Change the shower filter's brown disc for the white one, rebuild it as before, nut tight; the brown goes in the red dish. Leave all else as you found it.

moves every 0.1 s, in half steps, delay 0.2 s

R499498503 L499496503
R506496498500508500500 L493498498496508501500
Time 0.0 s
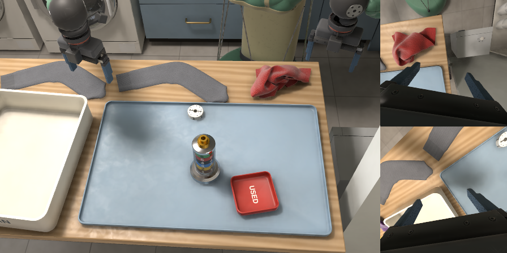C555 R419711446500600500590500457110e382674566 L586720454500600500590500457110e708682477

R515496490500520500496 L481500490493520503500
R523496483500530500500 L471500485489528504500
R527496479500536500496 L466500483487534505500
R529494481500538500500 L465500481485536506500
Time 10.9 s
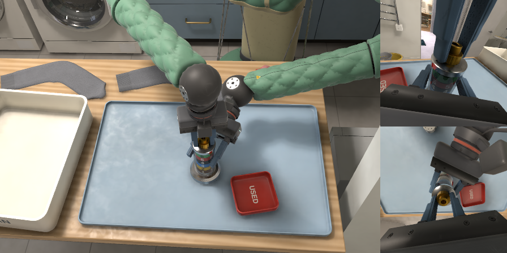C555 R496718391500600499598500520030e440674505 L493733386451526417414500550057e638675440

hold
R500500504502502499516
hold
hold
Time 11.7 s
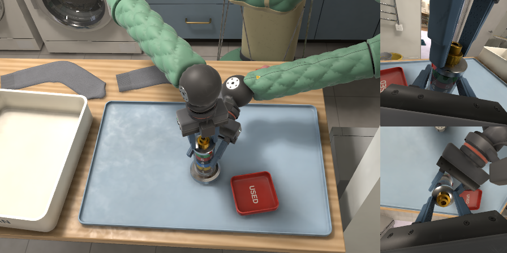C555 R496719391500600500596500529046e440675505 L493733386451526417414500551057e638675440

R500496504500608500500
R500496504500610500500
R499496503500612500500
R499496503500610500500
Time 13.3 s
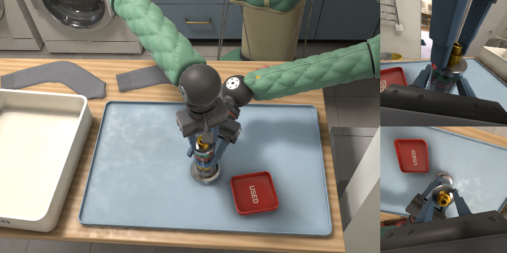C555 R496719391500600500404500473046e441667506 L493733386451526417414500550057e638675440

R499494503500610500500
R500498504500608500500
R499498503500612500500
R499496503500612500500
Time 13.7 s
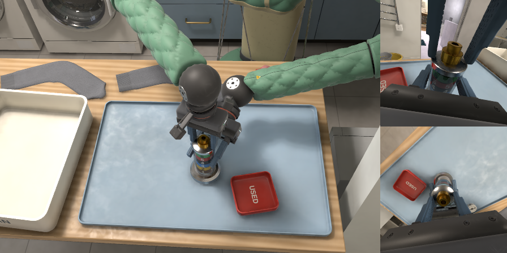C555 R496719391500600500415500552046e442663507 L493733386451526417414500550057e638675440

R500496504500612500500
R500496504500612500500
R499498503500610500500
R501496502500610500500e526492488
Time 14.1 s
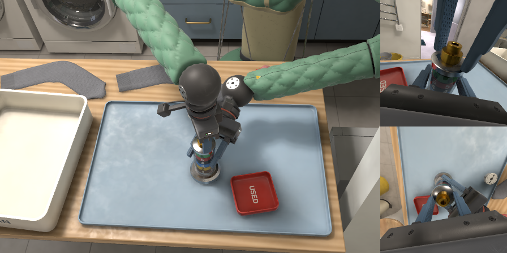C555 R496719391500600500483500599046e443660507 L493733386451526417414500550057e638675440

R501496502500612500500
R499496503500604500500
R499496503500564500500
R499496503500522500500
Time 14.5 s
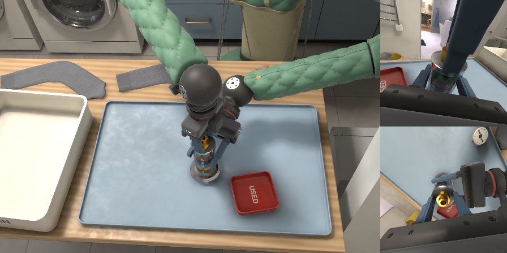C555 R496719391500600500561500579046e445655508 L493733386451526417414500550057e638675440

R500498504
R500498504500500500460
R499498503500500500460
R499496503500500500462
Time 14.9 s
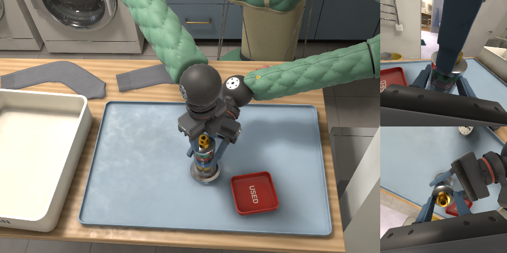C555 R496719391500600500575500566046e445653508 L493733386451526417414500550057e638675440

hold
R500498504500492500500
R500498504500452500500
R500498504500410500500
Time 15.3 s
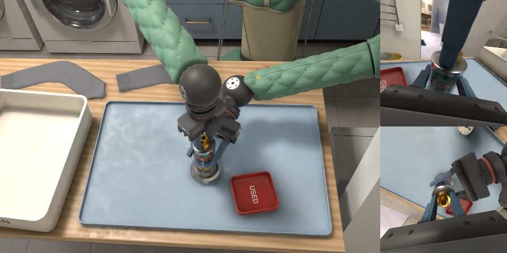C555 R496719391500600500575500566030e446653508 L493733386451526417414500550057e638675440

R500498504500392500500
R501498504500388500500
R501498504500388500500
R501498504499388498500
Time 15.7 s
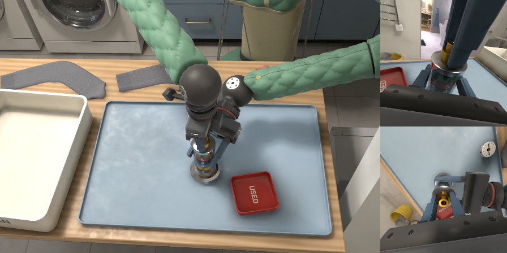C555 R496719391500600500519500598030e444656507 L493733386451526417414500550057e638675440

R500498504499390498500
R500498504500388500500
R500498504500388500500
R500498504500388500500e510526488
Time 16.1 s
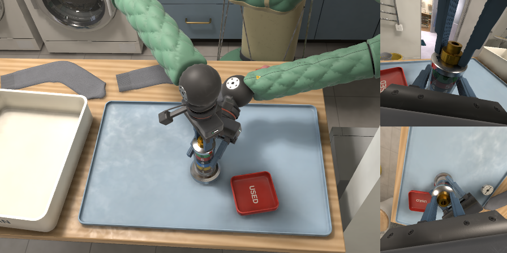C555 R496719391500600500441500581030e442661507 L493733386451526417414500550057e639675440

R500498504500388500500
R500498506500388500500
R500498504500388500500
R500498504502386499500
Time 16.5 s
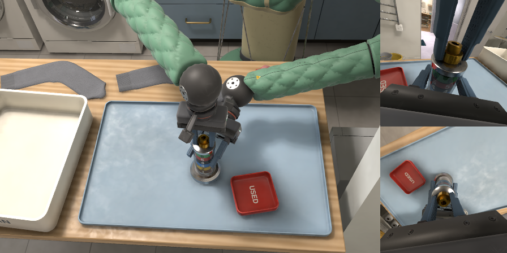C555 R496718391500600500400500509030e442664506 L493733386451526417414500550057e639675440

R500498504502390499500
R500498504500390500500
R500498504500388500500
R498498505500386500500
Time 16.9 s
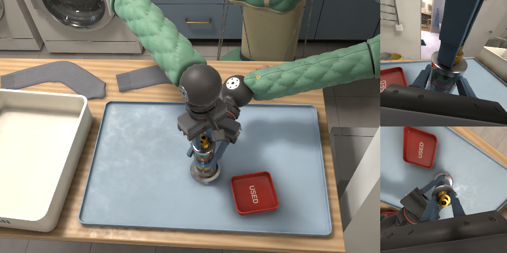C555 R496718391500600500426500433030e441667506 L493733386451526417414500550057e639675440

R498498505500386500500
R500498504500390500500e515516488
R500500504500388500500
R500500504500390500500
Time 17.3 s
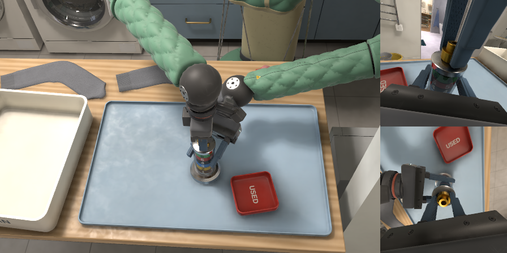C555 R496718391500600500502500400030e440670505 L493733386451526417414500550057e638675440

R500500504500388500500
R500500504500388500500
R500500504500388500500
R500500504500388500500
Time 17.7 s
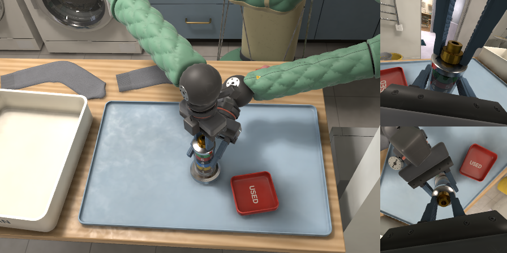C555 R496718391500600500575500434030e440672505 L493733386451526417414500550057e638675440

R499500503500386500500
R500500504500394500500
R500500504500432500500
hold
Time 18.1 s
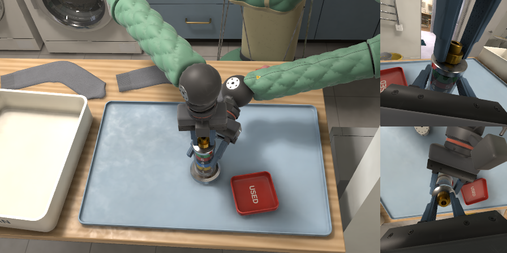C555 R496718391500600500599500511030e440674505 L493733386451526417414500550057e639675440

hold
R500500504500498500500
hold
hold
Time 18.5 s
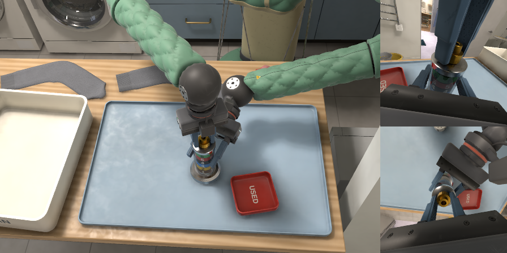C555 R496718391500600500596500529030e440675505 L493733386451526417414500550057e639675440

R500500504500500500516
hold
hold
hold
hold
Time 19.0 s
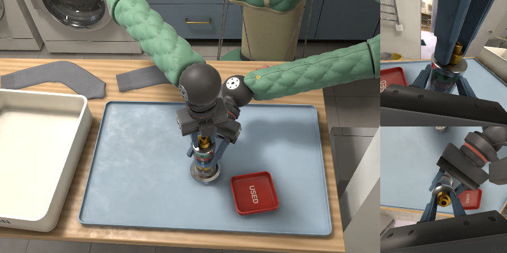C555 R496718391500600500595500530043e440675505 L493733386451526417414500550057e639675440

R499494503
R499492503500506500500
R499492503500546500500
R499496503500588500500
R499498503500606500500
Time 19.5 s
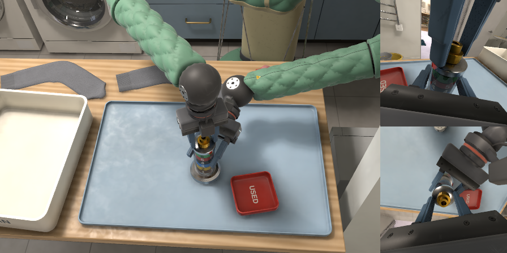C555 R496718391500600500596500528046e440675505 L493733386451526417414500550057e639675440

R499496503500612500500e518496491
R499496503500612500500
R499496503500612500500
R499498503499612498500
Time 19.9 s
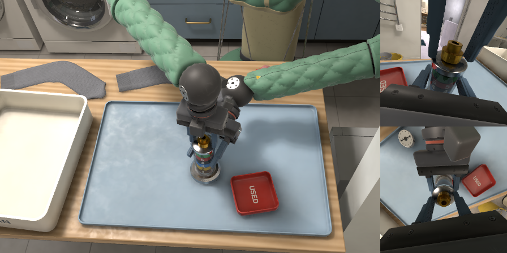C555 R496718391500600500590500457046e440673505 L493733386451526417414500550057e639675440

R499498503499610498500
R500496504500610500500
R500496504500610500500
R501496502500610500500
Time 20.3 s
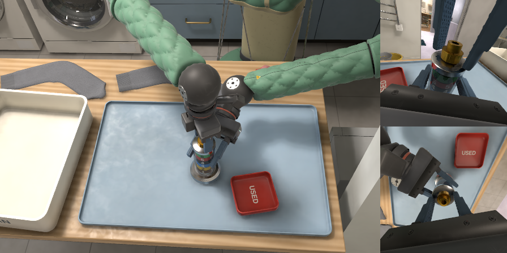C555 R496718391500600500527500404046e440671505 L493733386451526417414500550057e638675440

R499496503500608500500e518496491
R499496503500608500500
R499496503500610500500
R499498503500612500500
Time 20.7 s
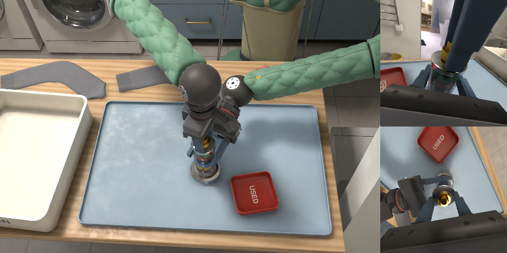C555 R496718391500600500447500415046e441668506 L493733386451526417414500550057e639675440

R499498503500610500500
R500496504500608500500
R500496504500612500500
R499496503500612500500
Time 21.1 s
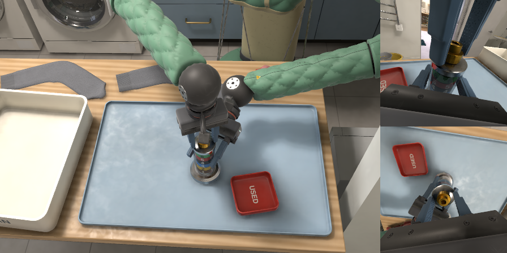C555 R496718391500600500402500482046e441666506 L493733386451526417414500550057e638675440

R499498503500612500500e520494490
R499498503500608500500
R499496503500610500500
R500496504500612500500
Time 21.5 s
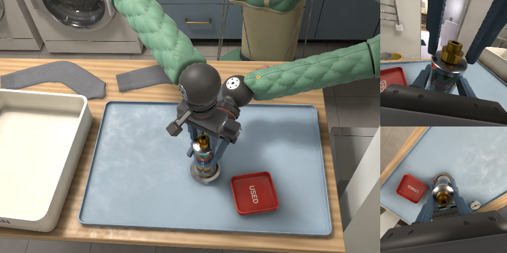C555 R496718391500600500422500562046e442662507 L493733386451526417414500550057e639675440

R500496504500610500500
R499498503500610500500
R501496502500610500500
R501496502500608500500
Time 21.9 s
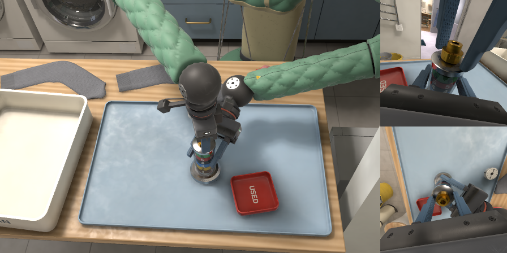C555 R496718391500600500493500600046e443658507 L493733386451526417414500550057e638675440

R499498503500604500500e526494488
R499498503500566500500
hold
hold
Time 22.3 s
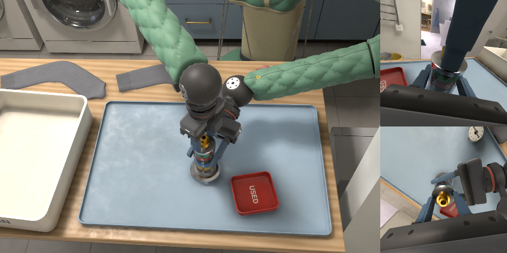C555 R496718391500600500568500573046e445654508 L493733386451526417414500550057e638675440

R497498503500500500460
R500496504500500500460
R500496504500500500460
hold
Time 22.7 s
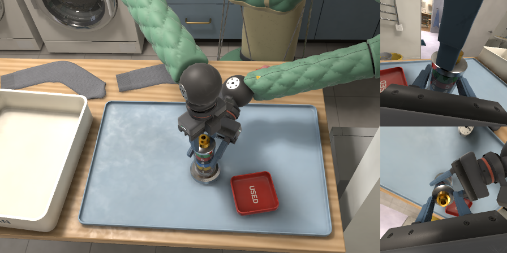C555 R496718391500600500575500566040e446653508 L493733386451526417414500550057e638675440

R500496504500492500500
R500496504500454500500
R500496504500412500500
R500496504500392500500
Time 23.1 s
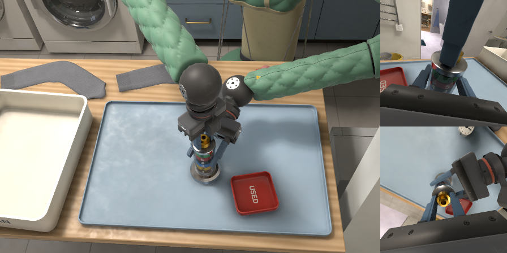C555 R496718391500600500573501568031e445653508 L493733386451526417414500550057e639675440

R500496504500390500500
R501496504500386500500
R501496504500386500500
R500496504500388500500
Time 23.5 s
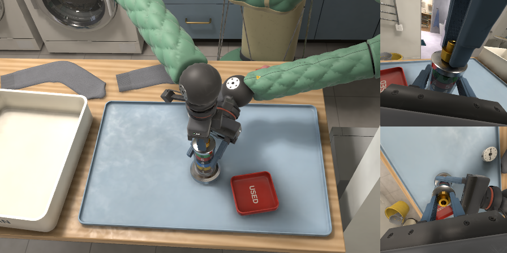C555 R496718391500600500510500599031e443657507 L493733386451526417414500551057e639675440

R500496504500388500500
R500496504500388500500
R500496504500386500500
R500496504500388500500e513526484
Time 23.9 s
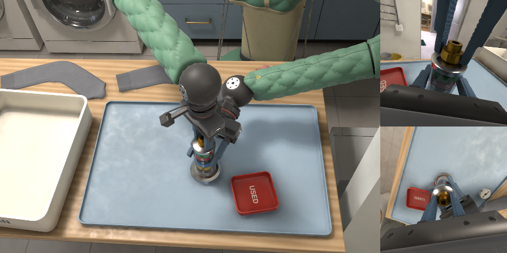C555 R496718391500600500433500574031e442662507 L493733386451526417414500551057e639675440

R500498504500388500500
R500498504500390500500
R500498504500388500500
R500498504500386500500
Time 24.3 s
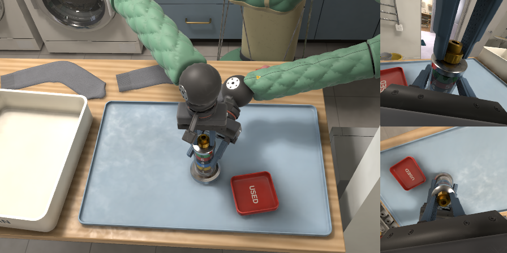C555 R496718391500600500400500499031e441665506 L493733386451526417414500551057e639675440

R500498504500386500500
R498498505500388500500
R498498505500388500500
R498498505500388500500
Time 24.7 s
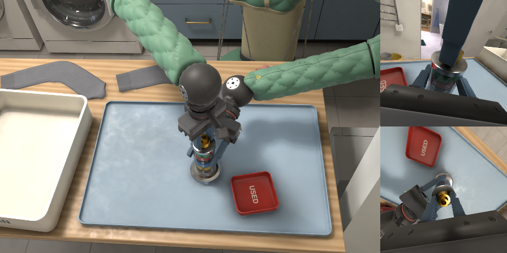C555 R496718391500600500434500425031e441668506 L493733386451526417414500551057e639675440

R500498504500386500500e515518488
R500498504500386500500
R500498504500390500500
R500498504500390500500
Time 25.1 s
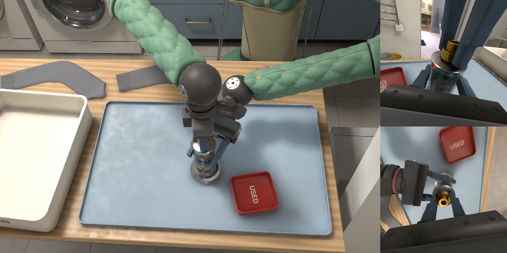C555 R496718391500600500512500401031e441670505 L493733386451526417414500551057e639675440

R500498504500388500500
R499498503500386500500
R499498503500388500500
R500498504500390500500
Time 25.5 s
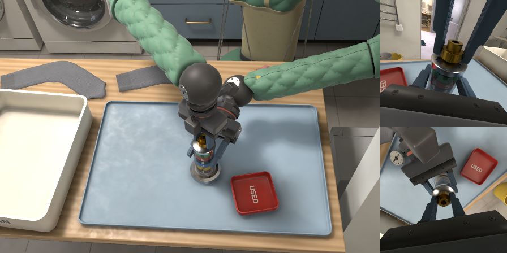C555 R496718391500600500582500442031e440672505 L493733386451526417414500551057e639675440

R500498504499398498500
R499498503499436498500
R500498504500476500500
hold
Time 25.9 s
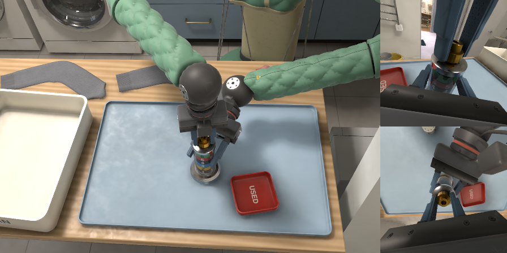C555 R496718391500600500598500520031e440675505 L493733386451526417414500551057e639675440

hold
R500498504500502500515
hold
hold
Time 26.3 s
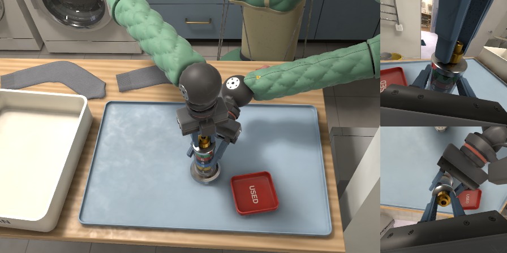C555 R496718391500600500595500530031e440675505 L493733386451526417414500551057e639675440

R499498503
R499498503500508500500
R499498503500546500500
R499498503500588500500e516500492
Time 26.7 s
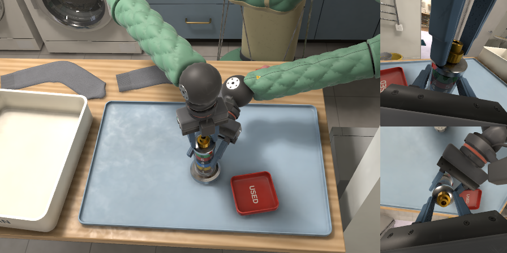C555 R496718391500600500596500529046e440675505 L493733386451526417414500551057e639675440

R499496503499606498500
R499494503499610498500
R499496503500610500500
R501498502500612500500
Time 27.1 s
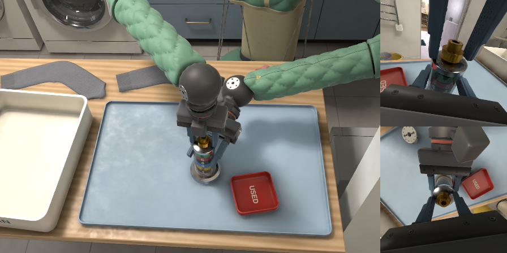C555 R496718391500600500594500466046e440673505 L493733386451526417414500551057e638675440

R501496504500612500500
R500496504500610500500
R499496503500612500500
R499498503500610500500e518498491
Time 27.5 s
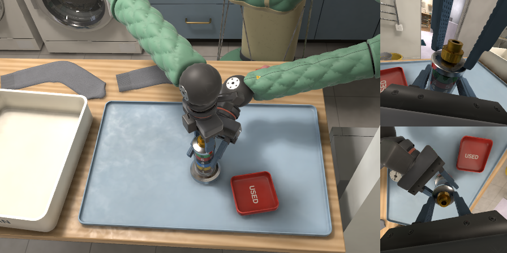C555 R496718391500600500537500407046e440672505 L493733386451526417414500551057e638675440

R499498503500610500500
R499496503500612500500
R499496503498612501500
R499496503498612501500
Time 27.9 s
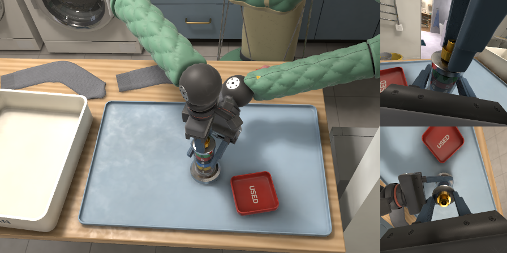C555 R496718391500600500457500410046e441669505 L493733386451526417414500551057e639675440

R500496504500610500500
R500498504500610500500
R499498503500612500500e520496490
R499496503500612500500
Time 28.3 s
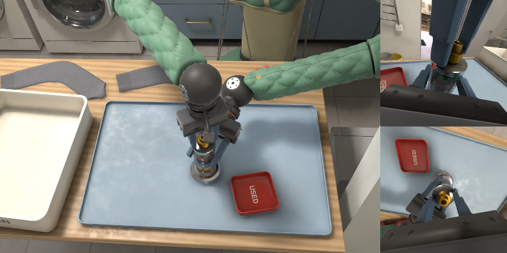C555 R496718391500600500404500472046e441667506 L493733386451526417414500551057e639675440

R499494503500610500500
R499498503500610500500
R499498503500610500500
R499496503498612501500
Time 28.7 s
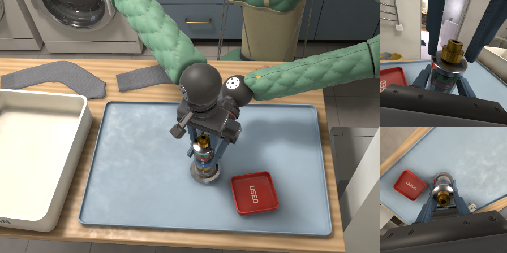C555 R496718391500600500415500553046e442663506 L493733386451526417414500551057e639676440

R500496504498610501500
R500498504500610500500e521494492
R499498503500612500500
R501496502500612500500
